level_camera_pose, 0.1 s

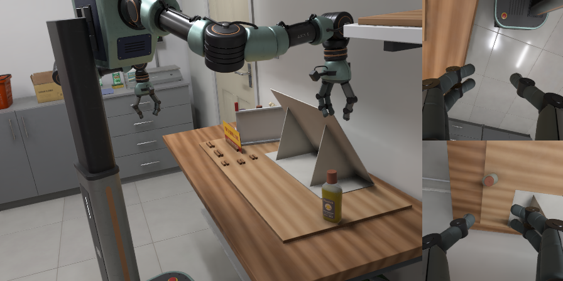R 319 331 1057, 2 100 -3, -46 3 89, 50, tips 0 -34 146, 12 33 147, -12 33 147. L -332 451 1709, 0 100 0, -84 0 -54, 49, tips 0 34 146, 12 -33 147, -12 -33 147. Base. Camera 667, -3 34 94, 99 10 0
R580583514502600497454503589050t500500500i500500500m500500500 L417613677500600500416500446049t500500500i500500500m500500500 B500500500

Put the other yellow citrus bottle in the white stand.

R579585513502600497453503588047t500502500i500498500m500498500 L417613677500600500416500446050t500501500
